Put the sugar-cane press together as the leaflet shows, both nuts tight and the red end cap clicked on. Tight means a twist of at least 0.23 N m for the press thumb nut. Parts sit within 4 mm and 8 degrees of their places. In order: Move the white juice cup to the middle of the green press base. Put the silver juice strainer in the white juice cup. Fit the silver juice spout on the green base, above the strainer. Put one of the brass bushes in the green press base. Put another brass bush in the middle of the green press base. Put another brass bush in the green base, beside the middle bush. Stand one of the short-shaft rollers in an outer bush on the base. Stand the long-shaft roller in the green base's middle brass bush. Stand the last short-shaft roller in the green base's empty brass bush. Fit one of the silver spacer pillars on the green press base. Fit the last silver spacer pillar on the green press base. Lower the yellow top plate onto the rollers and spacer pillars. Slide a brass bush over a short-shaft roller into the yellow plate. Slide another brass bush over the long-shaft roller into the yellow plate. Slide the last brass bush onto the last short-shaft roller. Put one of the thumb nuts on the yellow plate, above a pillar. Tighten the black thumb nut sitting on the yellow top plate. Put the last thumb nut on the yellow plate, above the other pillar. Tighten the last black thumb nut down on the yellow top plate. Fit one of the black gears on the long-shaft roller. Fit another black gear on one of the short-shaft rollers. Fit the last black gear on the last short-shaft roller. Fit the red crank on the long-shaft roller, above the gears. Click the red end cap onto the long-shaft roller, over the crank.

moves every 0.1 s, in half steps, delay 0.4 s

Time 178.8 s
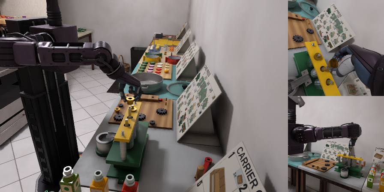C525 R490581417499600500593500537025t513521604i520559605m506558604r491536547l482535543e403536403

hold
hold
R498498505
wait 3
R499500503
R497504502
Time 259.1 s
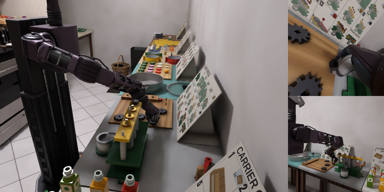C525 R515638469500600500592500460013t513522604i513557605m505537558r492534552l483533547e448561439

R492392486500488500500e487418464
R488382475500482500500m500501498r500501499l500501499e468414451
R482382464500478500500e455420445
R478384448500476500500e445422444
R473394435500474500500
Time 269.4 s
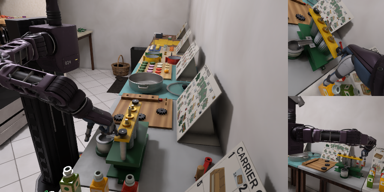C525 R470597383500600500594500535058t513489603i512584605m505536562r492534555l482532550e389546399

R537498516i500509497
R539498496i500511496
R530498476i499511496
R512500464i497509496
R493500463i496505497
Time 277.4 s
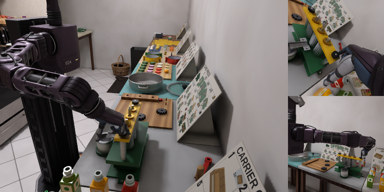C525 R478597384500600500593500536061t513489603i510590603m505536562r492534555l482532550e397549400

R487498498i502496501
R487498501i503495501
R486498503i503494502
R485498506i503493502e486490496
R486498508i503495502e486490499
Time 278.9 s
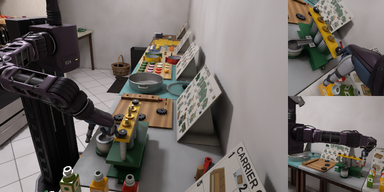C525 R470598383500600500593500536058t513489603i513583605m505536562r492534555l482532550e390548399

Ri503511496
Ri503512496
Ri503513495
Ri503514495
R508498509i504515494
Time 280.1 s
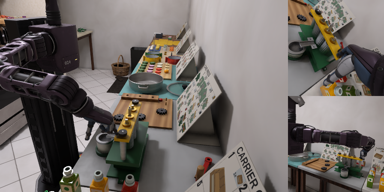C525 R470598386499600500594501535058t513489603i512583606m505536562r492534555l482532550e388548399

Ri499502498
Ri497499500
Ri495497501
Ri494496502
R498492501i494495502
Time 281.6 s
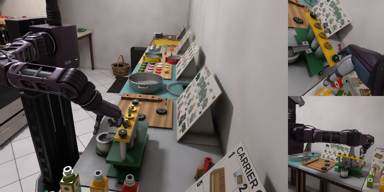C525 R480593388500600500593500536060t513489603i511588604m505536562r492534555l482532550e398547400

hold
hold
Ri501504499m500500502
Ri503504499m499503515
Ri505503499m499516532
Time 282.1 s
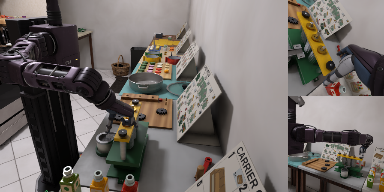C525 R485593389500600500593500536059t513489603i513586605m505536562r492534555l482532550e402547401

Ri506501500m500544539
Rm501546528
Rm501534511
Rm501518500
hold
Rt500503501i500496501m500499499
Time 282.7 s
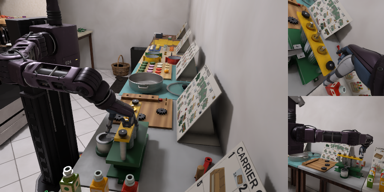C525 R485593389500600500593500536068t513489603i518589604m504551595r492534555l482532550e402547401

R497504504t500511501i500486501m500489499
R498510505500498500500t500511501i500486501m500488500
R498514505t500513500i500489500m500488500
R499514503t500511500i500490500m500488501
R499512503t500512500i500489500m500488500
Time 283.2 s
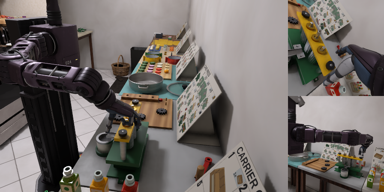C525 R485593389500600500593500536081t513491604i520586605m505587605r492534555l482532550e402547401

R499510503t500503500i500500499m500499500
Rt500508499i500498499m500498499r500500499l500500499
R499502503t500504500i500496500m500496500r500500501l500501500
Ri500495500m500495500
Rt499500500i500500501m500499500r500500501
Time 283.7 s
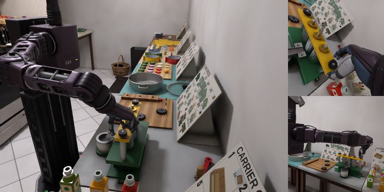C525 R485596389500600500593500536047t513508605i520568606m505568606r492534555l482532550e402549401

Rt500507499i500498500m500498499r500500499l500500499
Rt500501500i500499500m500499500r500500499l500499500
Rt501506499i500495499m500496499l500500499
Rt500498501i500499500m500499501l500500501
Rr500500501
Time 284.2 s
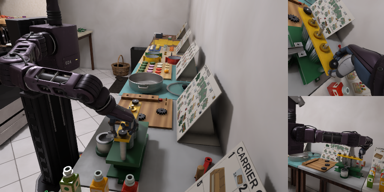C525 R485598389500600500593500536037t513514605i520564605m505564605r492534556l482533550e402549402

hold
Rt500499500
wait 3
Rt500504500i500496500m500495500
R500498504t500511500i500489500m500494500
Rt500508500i500495500m500494500
Rt500503500i500494500m500494500
Rt500505499i499496499m500497499
Rt501516496i499491498m500493497r500500498l501500498
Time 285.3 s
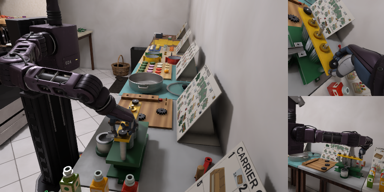C525 R485598389500600500593500536033t513516605i520561605m505562606r492534556l482533550e402549402

Rt503526491i498488496m499489495
Rt503530488i498486495m499488494r500500497
Ri498485495m499487494l500500498
Rm500486494r500500498
Rt503528489r500500498l500500498
Rr500500498l501500498
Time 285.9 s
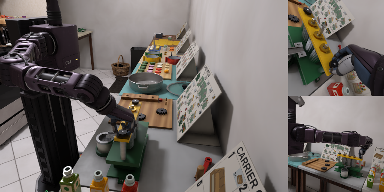C525 R485598389500600500593500536022t512521605i520555606m505556606r492534554l482533549e402549402

hold
R499498503501502502500r500500498l500500498
R499498503500514500500
R499498503500528500500e483486494
R499498503500538500500t504529489r500501498l500501499
R499498503500540500500
R500498500500540500500
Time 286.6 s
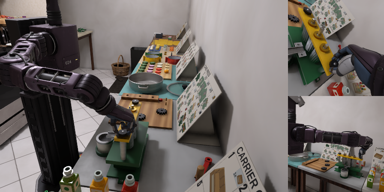C525 R485598389500600500593500536021t512522605i521554606m506556605r492533550l483533545e402549402

R500498500500540500500t509528489r499501499l500501499
R500498500500540500500
R498498501500542500500t512529489
R499498503500542500500
R499498503498540501500
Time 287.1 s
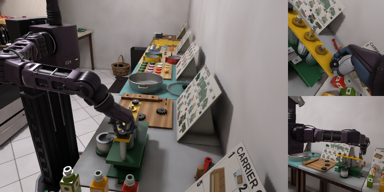C525 R485598390500600501600500503021t508522604i522554605m506557605r492534548l482534544e397545400

R499498503498540501500t514529489i496486495m498486494r500501499
R499498503500540500500e508488502
R499498503500534500500
R499496503500524500500t515529488i496485494
R499498503500516500500
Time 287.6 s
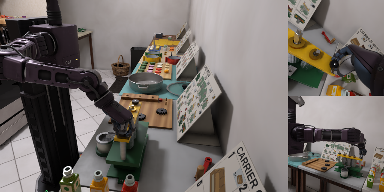C525 R485598389500600500594500467020t507522604i522554605m506556605r491535547l482535543e397543400

R498498501500514500500t517529488
R498496501500514500500
R499496503500516500500
R499498503500496500500
hold
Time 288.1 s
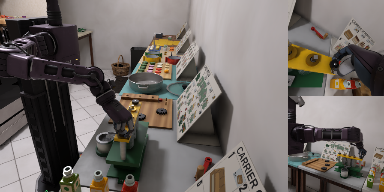C525 R485598389500600500585500448020t507522604i521554605m505556605r491536547l482535543e398542401

hold
hold
hold
Rt511518495i498490497m500492497
R500496504t502503500i500498500m500499500
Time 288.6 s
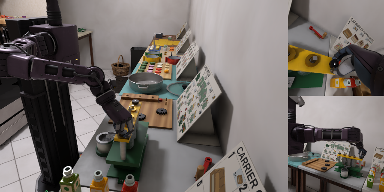C525 R485598389500600501584500446020t509522604i520555605m505555605r491536547l482535543e398542401

Rt500498500i500502500m500502500
Rt501497500i500504500m500504500
Rt502493499i500508499m500507499r500499501l500500501
Rt504491500i499509500m500509500l500499503
Rt503494500i499506500m500505500r500499505
Rt502498500r500499504l501498504
Rt501501500l500500503
Rr500498503
Rr500499503l500500501
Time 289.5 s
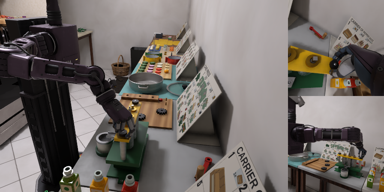C525 R485597390500600501584500446035t510515604i520562605m505563605r492535548l482535544e398542401

Rr500500502l500500501
hold
R498494501r500501501
R498492501l501500501
R499492503r500500501
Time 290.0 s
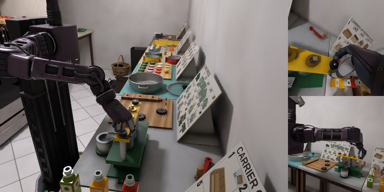C525 R485597389500600501584500445039t512513604i520565605m505565605r492533554l482533548e398542401

hold
Rl500499501
hold
hold
Rt501498501i500503501m500496498
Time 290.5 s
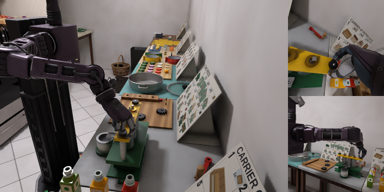C525 R485596389500600501584500445039t512513604i520565605m505565605r492533555l482533550e398541401

Rt501491501i498511501m499483489
Rt501482500i496519500m499476476
Rt500480498i494519497m500477465
Rt500484498i495513497m500482468
Rm501495481
hold
Rm501500496
R500498504t500509501i500495501
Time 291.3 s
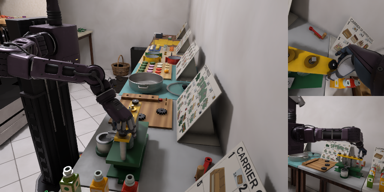C525 R485597389500600501584500445052t513498605i516584606m504541582r492533555l482533550e398541401

R502484520t500509501i500495501
R506468543500496500500i500495501
R511462581500492500500t500504501i500494501
R517468612498488501500t499500500i500497500e523478508
R521480631498486501500t500499500e536480512
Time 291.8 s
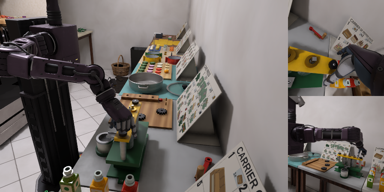C525 R485596389500600501584500445058t513491604i513588604m505536562r492533555l482533550e398541401

R521490635500484500500t500499500e548486516
R521500635500482500500e555492520
R519508636500480500500e562494525
R519518636500478500500e567500529
R520526633501478502500e573506537
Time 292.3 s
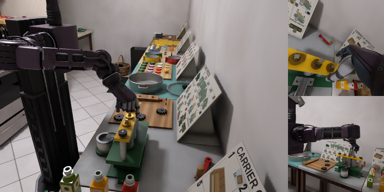C525 R488589411500600500588500452047t512498605i513580605m505536562r492533555l482533550e403537402

R520536629501478502500e573514539
R519546627502478499500e575522547
R517560619502478499500
R516574610500480500500
R515590595500482500500
